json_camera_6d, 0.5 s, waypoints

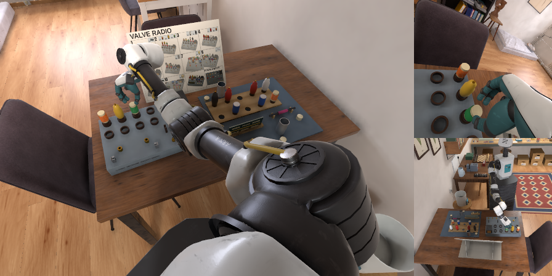R -297 -147 790, -6 64 77, -96 -25 13, 28, tips 16 25 124, 24 69 125, 6 67 125, -10 40 66, -21 39 60. Base. Head -49 53. Camera 698, 2 -59 -81
{"arm": {"position": [-0.297, -0.147, 0.790], "rotation": [-0.270, 0.728, -0.630, -0.961, -0.245, 0.128], "gripper": 0.028, "thumb": [0.016, 0.025, 0.124], "index": [0.024, 0.069, 0.125], "middle": [0.006, 0.067, 0.125], "ring": [-0.010, 0.040, 0.066], "little": [-0.021, 0.039, 0.060]}, "base": [0.000, 0.000, 0.000], "head": [-0.852, 0.918]}

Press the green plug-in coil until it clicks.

{"arm": {"position": [-0.298, -0.145, 0.793], "rotation": [-0.270, 0.727, -0.631, -0.961, -0.244, 0.129], "gripper": 0.014, "thumb": [0.015, 0.032, 0.124], "index": [0.024, 0.061, 0.125], "middle": [0.006, 0.058, 0.125], "ring": [-0.010, 0.040, 0.066], "little": [-0.021, 0.039, 0.059]}, "base": [0.000, 0.000, 0.000], "head": [-0.853, 0.916]}
